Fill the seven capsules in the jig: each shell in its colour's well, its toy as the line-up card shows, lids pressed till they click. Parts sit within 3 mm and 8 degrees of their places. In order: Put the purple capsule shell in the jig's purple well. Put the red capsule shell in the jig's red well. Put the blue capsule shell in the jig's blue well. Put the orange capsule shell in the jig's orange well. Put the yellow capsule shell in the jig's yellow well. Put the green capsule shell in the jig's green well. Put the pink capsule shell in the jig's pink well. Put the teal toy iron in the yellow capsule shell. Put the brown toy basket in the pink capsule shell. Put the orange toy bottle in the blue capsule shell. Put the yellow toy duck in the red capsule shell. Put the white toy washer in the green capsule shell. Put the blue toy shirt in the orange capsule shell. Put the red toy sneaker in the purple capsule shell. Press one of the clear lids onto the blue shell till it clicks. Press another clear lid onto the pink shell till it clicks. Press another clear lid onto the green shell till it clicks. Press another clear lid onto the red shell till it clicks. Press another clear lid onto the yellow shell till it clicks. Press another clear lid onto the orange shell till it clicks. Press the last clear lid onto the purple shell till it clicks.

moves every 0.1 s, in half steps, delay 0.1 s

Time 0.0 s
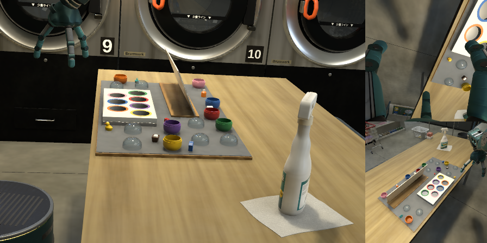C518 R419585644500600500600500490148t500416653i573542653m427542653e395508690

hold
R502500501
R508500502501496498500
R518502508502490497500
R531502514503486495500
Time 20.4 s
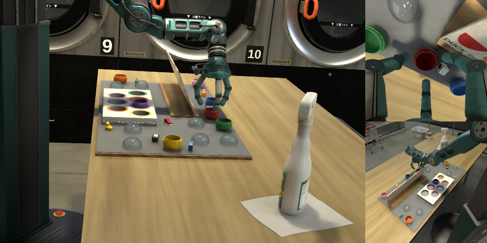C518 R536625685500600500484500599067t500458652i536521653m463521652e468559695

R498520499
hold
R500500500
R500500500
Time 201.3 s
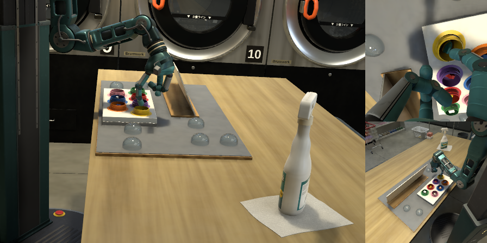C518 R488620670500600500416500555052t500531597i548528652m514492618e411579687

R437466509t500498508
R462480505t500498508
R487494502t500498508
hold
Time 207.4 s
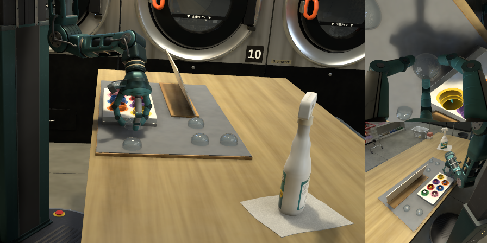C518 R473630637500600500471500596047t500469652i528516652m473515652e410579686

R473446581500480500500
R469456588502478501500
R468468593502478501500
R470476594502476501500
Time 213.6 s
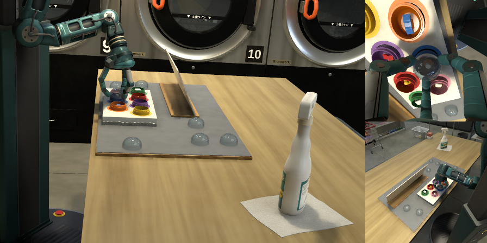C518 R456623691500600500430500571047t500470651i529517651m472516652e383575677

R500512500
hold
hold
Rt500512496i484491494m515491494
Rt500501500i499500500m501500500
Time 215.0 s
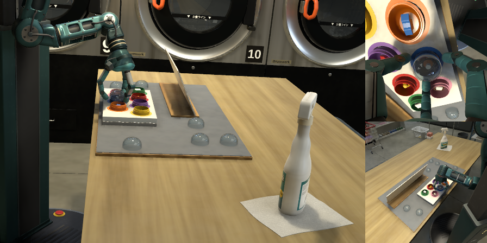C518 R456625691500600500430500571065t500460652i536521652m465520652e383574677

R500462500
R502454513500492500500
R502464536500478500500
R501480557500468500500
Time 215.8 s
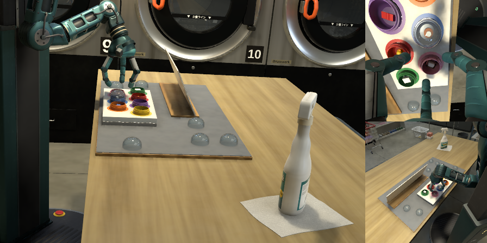C518 R456617705501600499413501550066t500459653i536521653m464521653e390576674

R491506569502466501500
R490506571502466501500
R488508572502466501500
R488510572500466500500
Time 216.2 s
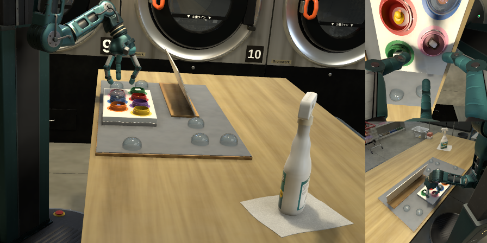C518 R453618722500600500402500522066t500459653i536521653m464521653e397577674

R487512573500466500500
R486512578502464501500
R484512579502464501500
R485512580502466501500
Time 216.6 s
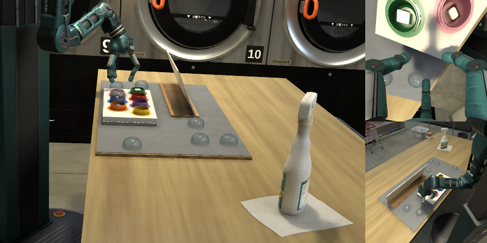C518 R451621738500600499400500496066t500459653i536521653m464521653e403578680

R484514581502466501500
R487512576502470501500
R490508564502476501500
R493504543501484498500
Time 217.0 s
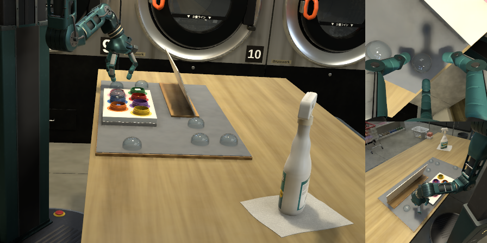C518 R448623753500600500403500475066t500459653i536521653m464521653e408579689

hold
R499500502502498501500
hold
hold
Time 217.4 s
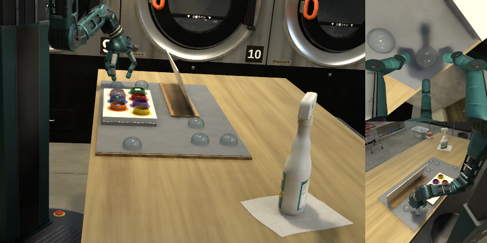C518 R447624759500600500405500468066t500459653i536521653m464521653e409579692

R498522499
R496542500
R497548498
R497542498
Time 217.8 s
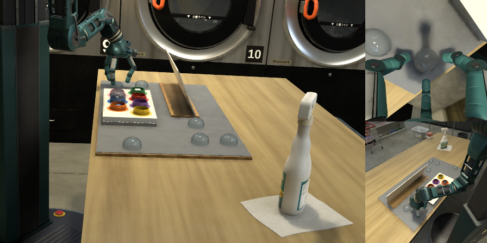C518 R446629759500600500405500468066t500459653i536521653m464521653e409579691

R499526497
hold
hold
Rt500503500i497498500m503498500
R500502500t500506500i495497500m505497500
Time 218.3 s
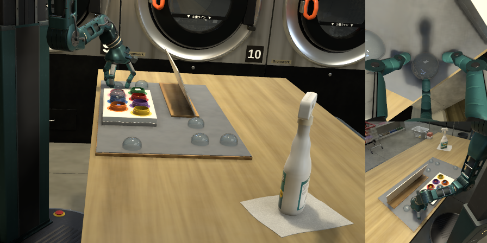C518 R446634759500600500405500468066t500459653i536521653m464521653e409579690

hold
Rt500506500i495497500m505497500
Rt500506500i495497500m505497500
Rt500506500i495497500m505497500
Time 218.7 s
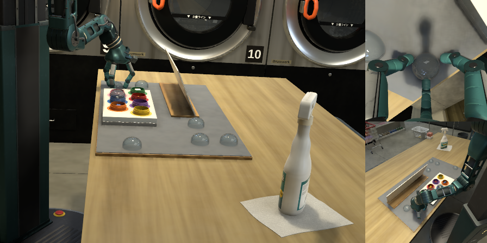C518 R446634759500600500405500468056t500466653i533519653m468518653e409579690

R502502501t500506500i495497500m505497500
Rt500501499i495497499m501499499
Rt500505498i493496498m508496498
Rt500510496i487493495m514492495
Rt500515495i482490493m519489493
hold
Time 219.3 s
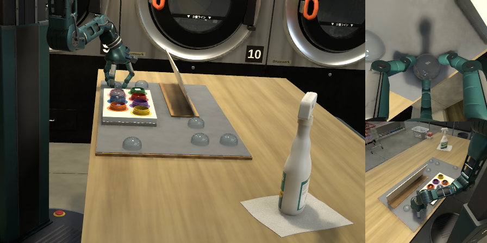C518 R446634759499600500405500468050t500470652i530517653m470518653e409579690

R501498498
R501480491500502500500
R502462480500508500500
R507452453500516500500
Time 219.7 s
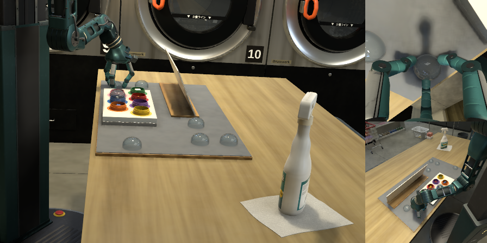C518 R446632758500600500405500468046t500471652i528516652m471517652e408579690

R512452426498522499500
R512456409498526499500
R511458407500528500500
R512464405500528500500
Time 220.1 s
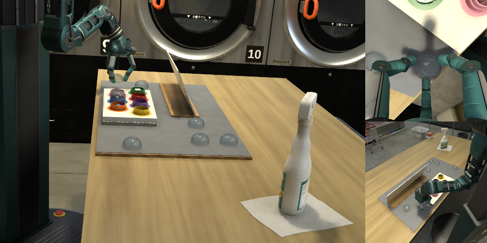C518 R448623747500600500402500480046t500471652i528516652m471516652e405579682

R514474406498528499500
R515486404497528501500
R514494406497526501500
R510502424500522500500
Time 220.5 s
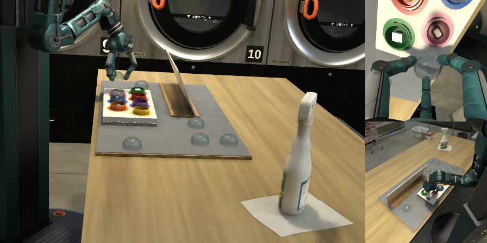C518 R451616723500600500400500504046t500471652i528516652m472516652e396577672

R507508446498516499500
R503508472498508499500
hold
hold
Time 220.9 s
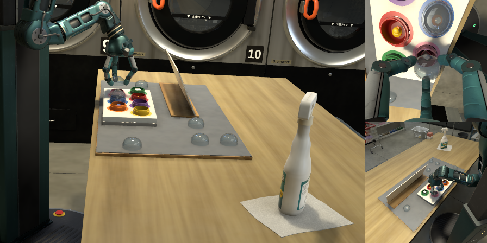C518 R452617711500600500401500516046t500471652i528516652m472516652e388575670

hold
R504514500
R507528500
R504532500
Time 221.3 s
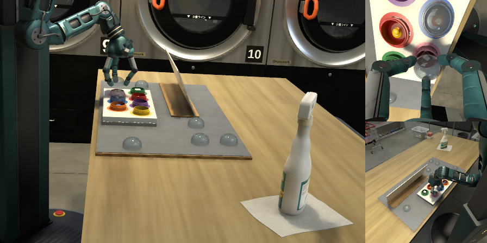C518 R453618711500600500401500516046t500471652i528516652m472516652e388575670

R502526501
R500516500
hold
hold
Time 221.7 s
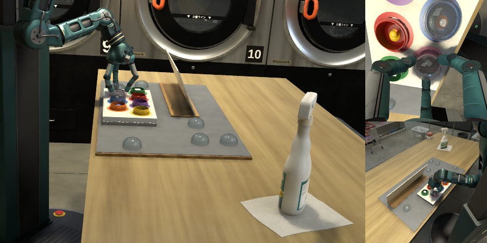C518 R453623711500600500401500516046t500471652i528516652m471517652e388574670

hold
hold
R502488501
R500472500
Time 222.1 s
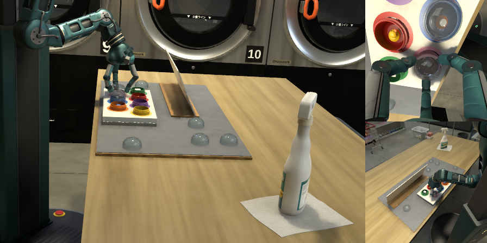C518 R453624711500600500401500516047t500471652i529517652m471517653e388574669

R500466500
R500472500
R500484500
hold
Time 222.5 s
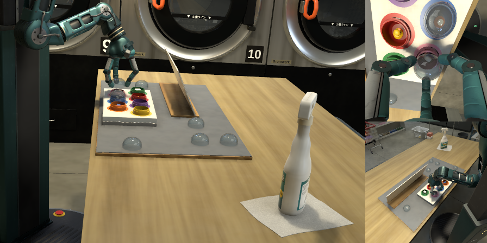C518 R453618711500600500401500516048t500471652i529517652m471517653e388575670

hold
hold
R500514500
R500528500
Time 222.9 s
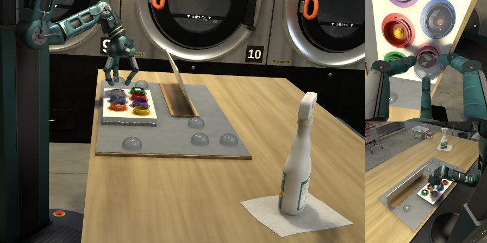C518 R453617711500600500401500516048t500471652i529517652m471517653e389575670

R500532500
R500526500
R500516500
hold
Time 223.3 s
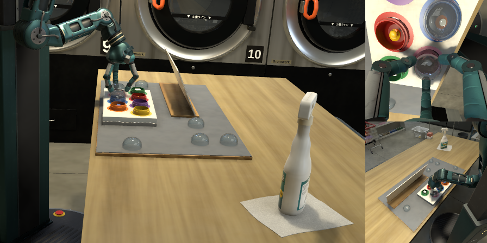C518 R453623711500600500401500516048t500471652i529517652m471517653e388575670

hold
R500504500t500515494i479488492m521487491
R500508500t500522490i471484486m529483485
R500510500t500523490i470483485m530482484
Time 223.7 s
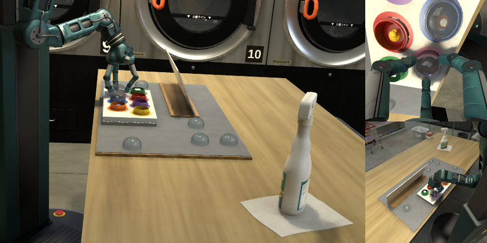C518 R453624711500600500401500516047t500471652i529517652m471517652e388574670

R500514500
R500518500
R500522500
R500524500
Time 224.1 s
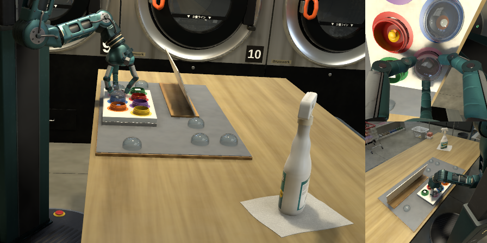C518 R454625711500600500401500516047t500472652i529517652m471517652e388574670

R500526500
hold
R499520502
R497510501
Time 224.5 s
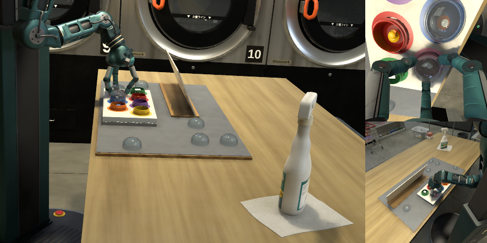C518 R454625711501600500401501516046t500473651i529517652m471517651e388574670

R498498499
R500492500
R499488502
R499488502
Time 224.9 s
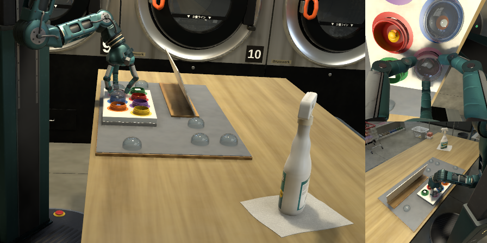C518 R454625711500600500401500516047t500472652i529517652m471517652e388575669

hold
hold
hold
R500510500
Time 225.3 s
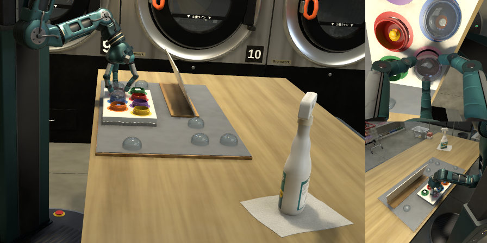C518 R453623711500600500401500516047t500472652i529517652m471517652e388575670

R500518500
R500514500
hold
hold
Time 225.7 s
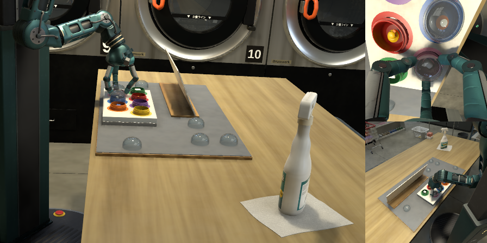C518 R453625711500600500401500516047t500472652i529517652m471517652e388574669

Rt500517493i477487490m523487490
Rt500506498i492495498m508495498
Rt500499500i500500501m500500501
Rt500499500i501500500m499500500
Rt500498500i501501500m499501500
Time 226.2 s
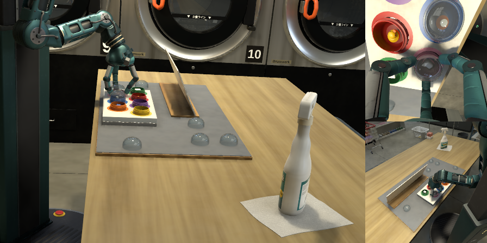C518 R453625711500600500401500516050t500471652i531518653m470517652e388574669

Rt500498500i501501500m499501500
Rt500493500i503502500m496502500
Rt500493500i504502500m496502500
hold
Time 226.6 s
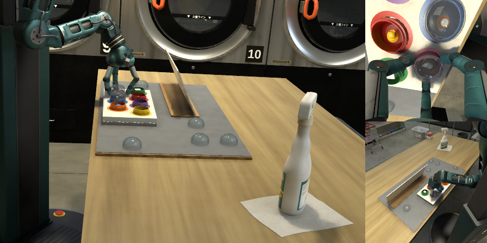C518 R454626711500600500401500516057t500466652i533519653m467519652e388574669

Rt500497500i501500500m500500501
R500498500i498499500m501499500
R500492500
R500486500
R500488500t500500501
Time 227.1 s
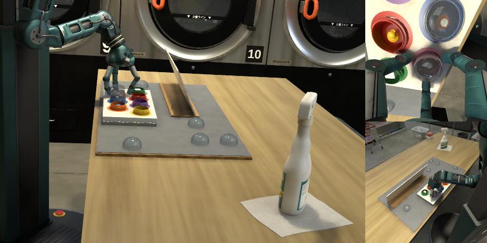C518 R453625711500600500401500516061t500462652i534520653m466519652e388574669

hold
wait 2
Rt500503500i497498500m502499500
Rt500506500i495497500m504498500
hold
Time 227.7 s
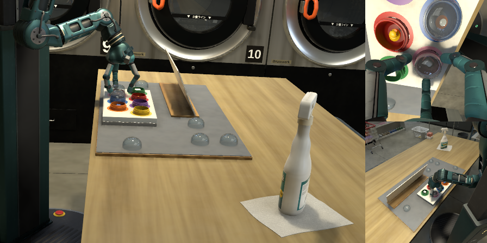C518 R453623711500600500401500516059t500462653i533519653m467519652e388574670

Rt500506500i499500500m504498500
Rt500506500m499500500
Rt500506500
Rt500502499i497499499m502499499
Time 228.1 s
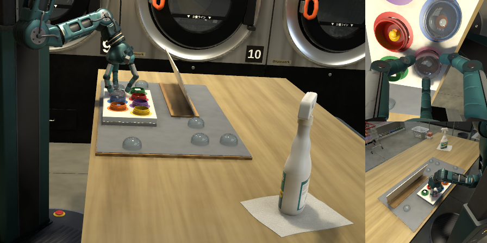C518 R453623711500600500401500516051t500469653i531518653m470518652e388574670

Rt500509496i486492495m513492496
Rt500518492i475486489m524486490
Rt500524489i469482484m530483485
hold
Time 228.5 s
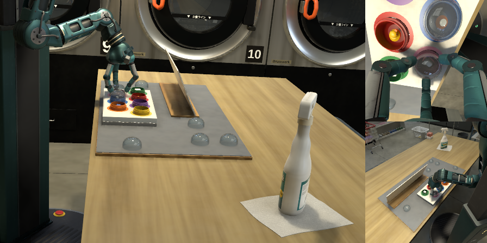C518 R453623711500600500401500516047t500472652i530517652m471517652e388574670

Rt500520491i473485487m526485487
Rt500515494i479488491m521488491
Rt500510496i484491494m516491494
Rt500506498i490494497m510495497
Rt500503500i494497499m506497499
R500506500
R500510500t500504499
R500514500m507497498
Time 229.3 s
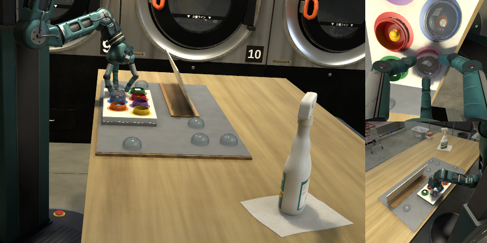C518 R453623711500600500401500516047t500472652i530517652m471517652e388574670

R500520500t500505498i491495498m508496498
R500522500t500506498i490494497m509496497
R500524500t500507498i488493497m510495497
R500518500t500508498m511495497
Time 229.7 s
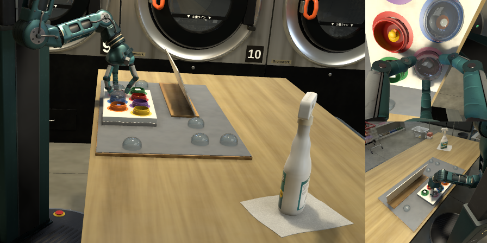C518 R454625711500600500401500516048t500471652i530518652m471517652e388574670

Rt500508497i486492496m512494497
Rt500509497i485491495m513494496
R498502499t500510497i484491495m515493496
R498492499t500511496i483490494m516492495
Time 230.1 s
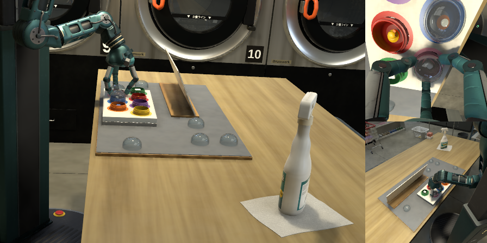C518 R454626711500600500401500516048t500472652i530517652m471517651e388574670

R500486500t500512496i482490494m517492495
R500482500t500513495i481489493m518491493
R500488500t500514495i480488493m520491493
R500494500i479488492m521490492
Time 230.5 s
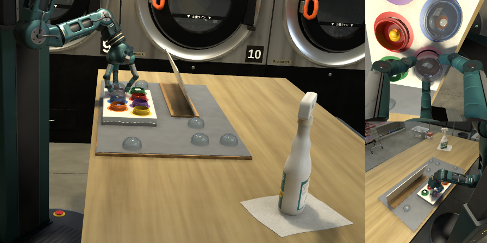C518 R453623711500600500401500516048t500472652i530517652m471517652e388575670

Rt500515494i478487491m522490491
Rt500516494i476486491m523489491
R500502500t500517493i475486489m524489490
R500512500i475485489m525488490
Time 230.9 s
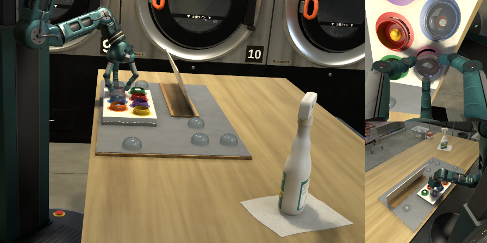C518 R454622711500600500401500516047t500472652i530517652m471517652e388575670

R498522499t500518492i474485488m526487489
R500516500t500519492i472484487m527487488
R500506500t500520491i471484486m528487487
Ri471483486m529486487
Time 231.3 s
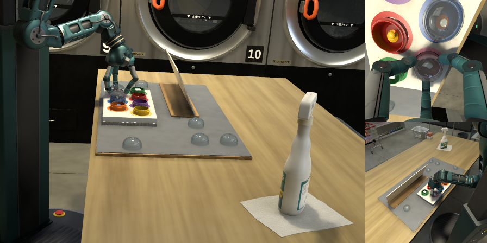C518 R453625711500600500401500516047t500473652i530517652m471517652e388574669

Rt500521491i470483485m530486486
Rt500516493i476486490m524489490
Rt500506498i491495498m508496498
Rt500499500i501500500m499500500
Rt500499500
Rt500498500i501501500m499501500
Rt500498500i501501500m498501500
Rt500493500i504502500m496502500
Rt500492500i504503500m496503500
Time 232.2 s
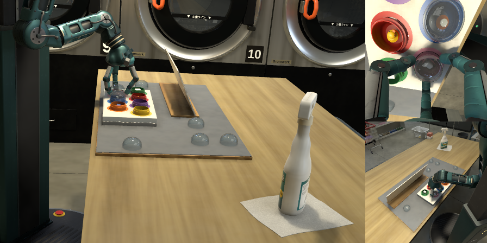C518 R453625711500600500401500516052t500470652i532519652m469518652e388574669

Ri502501500m498501500
Ri499500500m500500501
R500498500i498499500
R500492500
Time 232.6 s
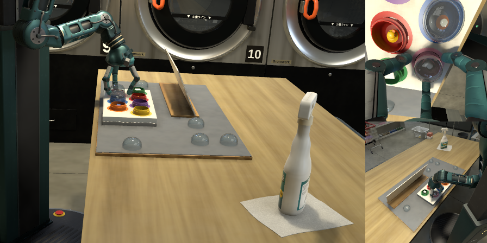C518 R453625711500600500401500516063t500462652i535520652m465520652e388574669

R500486500
hold
R500496500
hold
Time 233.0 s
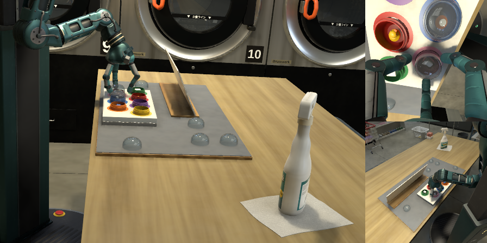C518 R453624711500600500401500516061t500462652i534519652m466520653e388574669

hold
Rt500502500i498499500m503498499
Rt500504500i496498500m505497499
Ri496498500m505497500
Rt500504500i496498500m504498500
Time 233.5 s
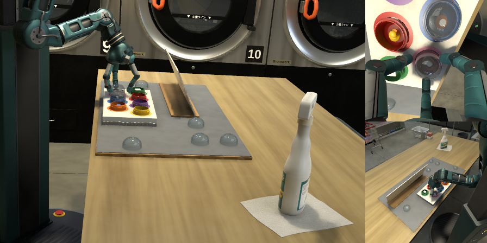C518 R453623711500600500401500516057t500463652i532519652m468518652e388574669

Rt500504500i501500500m499500500
Rt500504501
Rt500504501
Rt500504500
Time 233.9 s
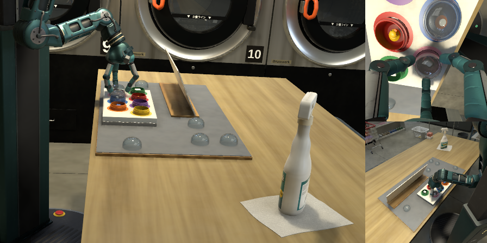C518 R453623711500600500401500516053t500469653i532518653m469518652e388574669

Rt500506500
Rt500505499i495497499m505497499
Rt500513495i483490494m517490494
Rt500520490i472484487m527485488
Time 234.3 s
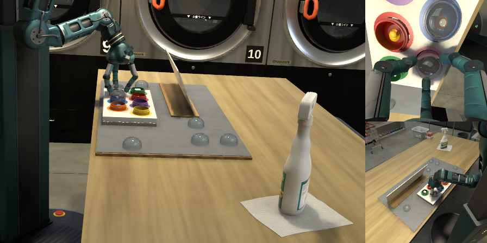C518 R453623711500600500401500516049t500473653i531518652m470518652e388574670

Rt500523488i470483485m529483485
Rt500521490i471484486m528484486
Rt500515493i477487490m523487490
Rt500514494i479488491m521488491
hold
R500504500
R500506500
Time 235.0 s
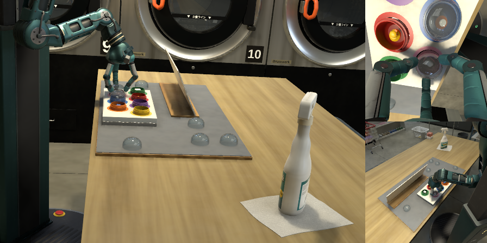C518 R453623711500600500401500516045t500475651i529517652m471517652e388574670

R500510500t500512495i482490493m519490492
R500514500t500507497i487493496m513493495
R500520500t500503499i493496498m507496498
R500524500t500502500i494497500m506497499
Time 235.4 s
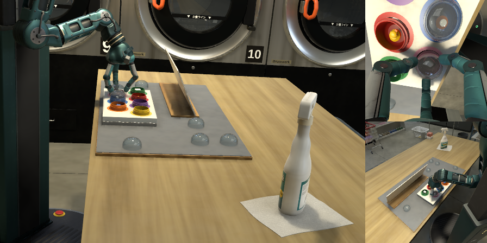C518 R454624711500600500401500516046t500474651i530517651m471517651e388574670

R500524500
R500524500t500505499i491495499m508496499
Rt500507498i490494497m509495498
R498506499t500507497i488493496m510494497
